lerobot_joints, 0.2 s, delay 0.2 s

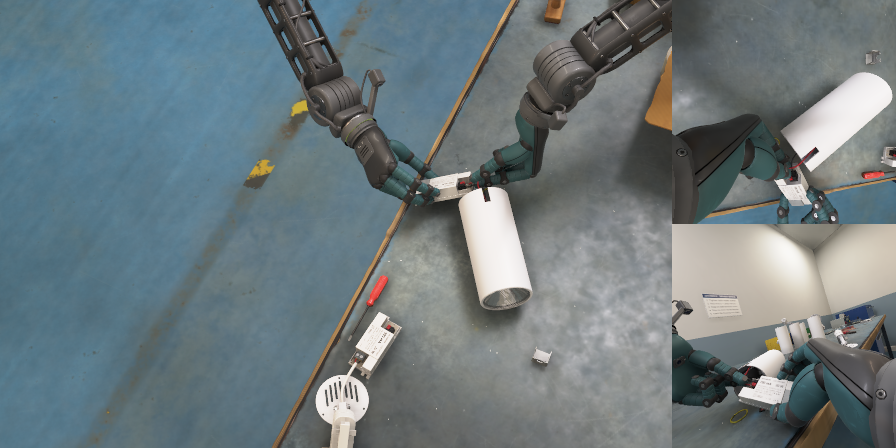R joints 31 2 -72 51 11 21 73, 488 207 37, -5 89 -46, 87 26 41, 34, tips 15 21 124, 24 70 125, 6 70 125, -10 44 56. L joints 17 70 -56 111 48 -36 167, 462 282 61, 58 -69 -43, 7 -48 87, 0, tips 12 -42 125, 17 -50 125, 7 -44 68, -10 -41 60. Torso joints 408. Base. Camera 1242 498 1352, -42 -27 -87, -42 90 -8
{"right_j1.pos": 30.9, "right_j2.pos": 2.2, "right_j3.pos": -71.9, "right_j4.pos": 51.3, "right_j5.pos": 11.3, "right_j6.pos": 20.5, "right_j7.pos": 72.6, "right_grip.pos": 35, "right_thumb_x.pos": 14.6, "right_thumb_y.pos": 21.4, "right_thumb_z.pos": 124.3, "right_index_x.pos": 23.6, "right_index_y.pos": 70.0, "right_index_z.pos": 125.2, "right_middle_x.pos": 6.1, "right_middle_y.pos": 70.2, "right_middle_z.pos": 125.1, "right_ring_x.pos": -9.9, "right_ring_y.pos": 43.5, "right_ring_z.pos": 55.6, "left_j1.pos": 17.5, "left_j2.pos": 70.4, "left_j3.pos": -56.3, "left_j4.pos": 111.2, "left_j5.pos": 48.0, "left_j6.pos": -35.9, "left_j7.pos": 166.8, "left_grip.pos": 0, "left_thumb_x.pos": 11.6, "left_thumb_y.pos": -42.3, "left_thumb_z.pos": 125.1, "left_index_x.pos": 17.3, "left_index_y.pos": -50.2, "left_index_z.pos": 125.3, "left_middle_x.pos": 6.6, "left_middle_y.pos": -44.1, "left_middle_z.pos": 67.7, "left_ring_x.pos": -9.9, "left_ring_y.pos": -40.9, "left_ring_z.pos": 60.4, "t1.pos": 407.9, "forward.pos": 0.0, "left.pos": 0.0, "turn_left.pos": 0.0}

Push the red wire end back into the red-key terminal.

{"right_j1.pos": 31.0, "right_j2.pos": 2.1, "right_j3.pos": -72.0, "right_j4.pos": 51.2, "right_j5.pos": 11.3, "right_j6.pos": 20.6, "right_j7.pos": 72.7, "right_grip.pos": 19, "right_thumb_x.pos": 19.2, "right_thumb_y.pos": 59.3, "right_thumb_z.pos": 110.3, "right_index_x.pos": 22.0, "right_index_y.pos": 50.0, "right_index_z.pos": 119.1, "right_middle_x.pos": 5.8, "right_middle_y.pos": 52.4, "right_middle_z.pos": 118.2, "right_ring_x.pos": -9.9, "right_ring_y.pos": 43.6, "right_ring_z.pos": 55.6, "left_j1.pos": 17.5, "left_j2.pos": 69.7, "left_j3.pos": -56.3, "left_j4.pos": 111.0, "left_j5.pos": 47.4, "left_j6.pos": -36.3, "left_j7.pos": 167.2, "left_grip.pos": 0, "left_thumb_x.pos": 15.3, "left_thumb_y.pos": -49.4, "left_thumb_z.pos": 123.4, "left_index_x.pos": 17.8, "left_index_y.pos": -45.3, "left_index_z.pos": 124.1, "left_middle_x.pos": 6.6, "left_middle_y.pos": -43.9, "left_middle_z.pos": 67.1, "left_ring_x.pos": -9.9, "left_ring_y.pos": -40.9, "left_ring_z.pos": 60.5, "t1.pos": 407.9, "forward.pos": 0.0, "left.pos": -0.1, "turn_left.pos": 0.0}
